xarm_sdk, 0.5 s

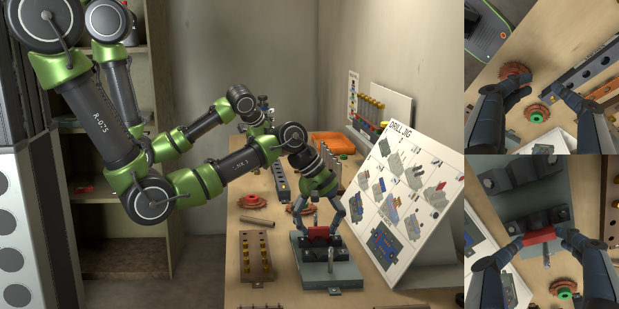R 589 -50 54, 0 2 -100, -97 23 0, 50, tips 0 -34 145, 12 27 147, -12 39 147. L 483 299 101, 0 0 -100, 77 64 0, 29, tips 0 24 146, 12 -23 146, -12 -22 146. Base. Camera 372 -987 531, 2 96 -29, 100 -3 -4
right.set_servo_cartesian([589.0, -50.4, 53.8, 179.9, 1.2, -103.4])
right.set_gripper_position(339)
right.move_thumb(0.0, -34.2, 145.4)
right.move_index(11.5, 27.5, 146.9)
right.move_middle(-11.5, 38.8, 146.8)
left.set_servo_cartesian([482.8, 299.4, 101.2, -179.7, 0.1, 129.8])
left.set_gripper_position(198)
left.move_thumb(0.0, 23.8, 145.6)
left.move_index(11.5, -22.8, 146.4)
left.move_middle(-11.5, -22.5, 146.3)
base.move(0.0, 0.0, 0.0)

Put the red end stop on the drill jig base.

right.set_servo_cartesian([588.1, -51.1, 49.9, 179.6, 1.1, -103.4])
right.set_gripper_position(497)
right.move_thumb(0.0, -48.6, 144.1)
right.move_index(11.5, 45.6, 146.0)
right.move_middle(-11.5, 39.5, 146.8)
left.set_servo_cartesian([483.1, 299.1, 101.3, -179.7, 0.1, 129.8])
left.set_gripper_position(200)
left.move_thumb(0.0, 23.7, 145.7)
left.move_index(11.5, -22.8, 146.2)
left.move_middle(-11.5, -22.5, 146.1)
base.move(0.1, -0.1, 0.0)
